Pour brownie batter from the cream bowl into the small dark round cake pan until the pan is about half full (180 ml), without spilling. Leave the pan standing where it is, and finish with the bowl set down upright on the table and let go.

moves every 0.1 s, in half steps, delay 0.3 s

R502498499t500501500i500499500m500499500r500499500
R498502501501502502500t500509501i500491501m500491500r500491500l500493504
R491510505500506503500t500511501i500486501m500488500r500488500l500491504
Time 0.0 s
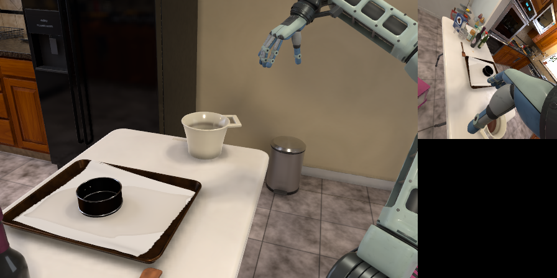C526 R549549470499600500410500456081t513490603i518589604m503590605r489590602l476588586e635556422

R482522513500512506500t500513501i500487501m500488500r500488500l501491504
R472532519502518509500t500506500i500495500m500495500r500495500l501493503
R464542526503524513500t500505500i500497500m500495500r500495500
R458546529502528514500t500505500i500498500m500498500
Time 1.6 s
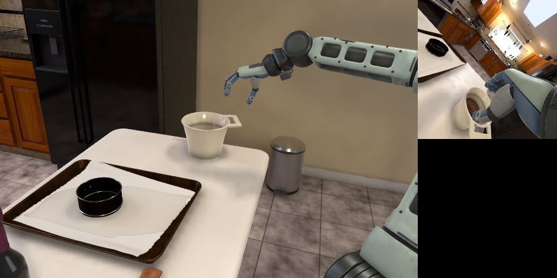C526 R523580488470594515408468520055t513506605i518573606m503573605r490574602l477575592e640554411

R484530509503530516500
R488528508503532516500
R492526507502530514500
R494522505502526514500
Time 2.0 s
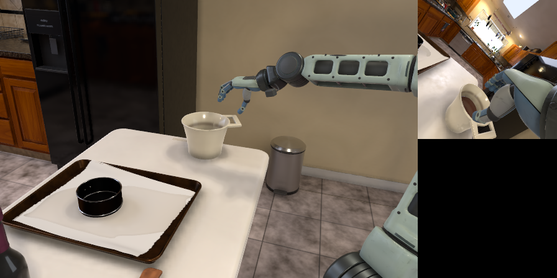C526 R519588492464590525419457540055t513506605i518573606m503573605r490574602l477575592e636549404

R495516504501520510500
R497514503501512504500
R500508500501504502500
hold
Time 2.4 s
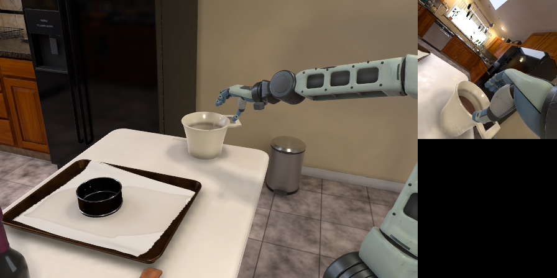C526 R516593494461586534434448554055t513506605i518573606m503573605r490574602l477575592e628543396

hold
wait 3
R503496500
hold
hold
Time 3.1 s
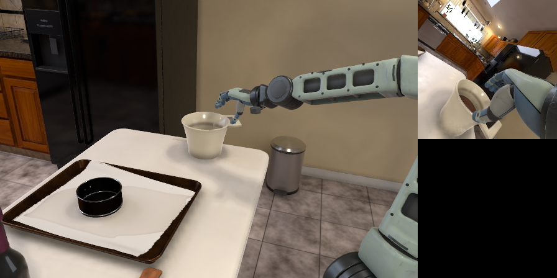C526 R516595494461585535436447556055t513506605i518573606m503573605r490574602l477575592e625542394

Rm500499500r500499500
R502506499t500504500i500496500m500495500r500495500l500496500
R501516502
R500532506500502503500t500504500m500495500r500495500l500496500
R498544507t500504500i500496500m500495500r500495500l499496500
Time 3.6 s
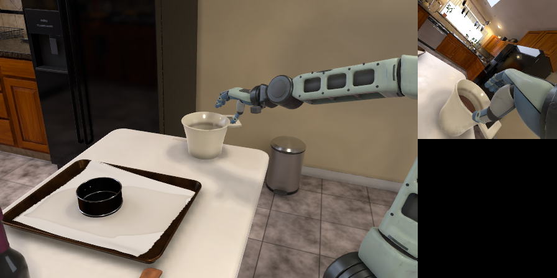C526 R516595494461585535436447556055t513506605i518573606m503573605r490573602l477575592e625542394

R495554510t500504500i500496500m500495500r500495500l500496500
R494556511t500504500i500495500m500495500r500495500l500496500
R492556509t500504500i500495500m500495500r500495500l500496500
R492552509t500504500i500494500m500495500r500495500l500496500
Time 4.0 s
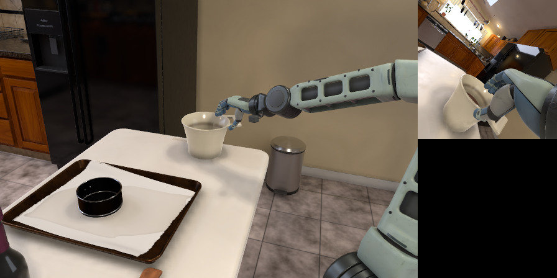C526 R516603495460585536437447557044t513511605i518568606m503566605r490566602l477569592e625543398

R495536507t500504500i500494500m500495500r500495500l500496500
R498520504t500505500i500494500m500495500r500495500l500496500
R500508503t500505500i500493500m500495500r500495500l500495500
Rt500505500i500493500m500495500r500495500l500495500
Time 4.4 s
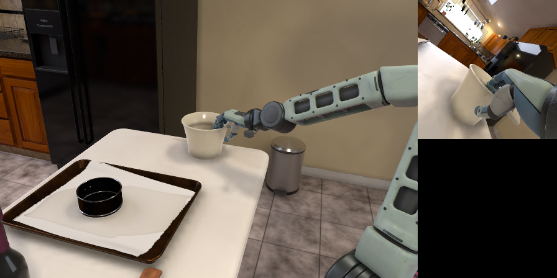C526 R513615498460585535437447557033t513515605i518562606m503560605r490560602l477564592e624545407

R502498499t500505500i500493500m500495500r500495500l500498500
Rt500505500i500493500m500495500r500495500l500501500
Rt500505500i500493500m500495500r500495500
Rt500506500i500493500m500495500r500494500
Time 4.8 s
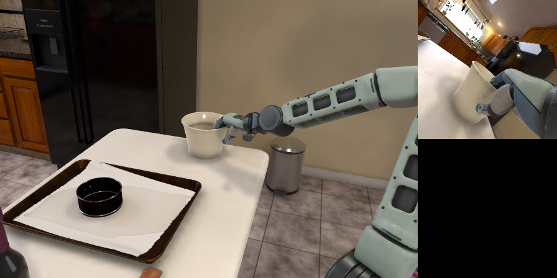C526 R513617498460585535437447557020t513521605i518554606m503554605r490554602l477559592e623545410

Rt500506500i500498499m500494500r500500499
Rt500506500m500494500
Rt500506500m500495500r500502500
Rt500506499m500499499
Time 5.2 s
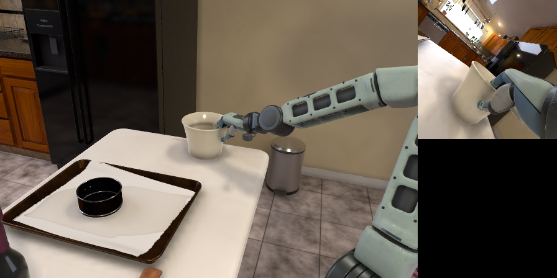C526 R513617498460585535437447557008t513527605i518548607m503548606r489549603l477560592e623545410

Rt500506500
Rt501512495i499493498m500494497r500498499
Rt502523489i499487495m501490496r500496499l500499500
Rt504531481i499482492m501487494r500495498l500498500
hold
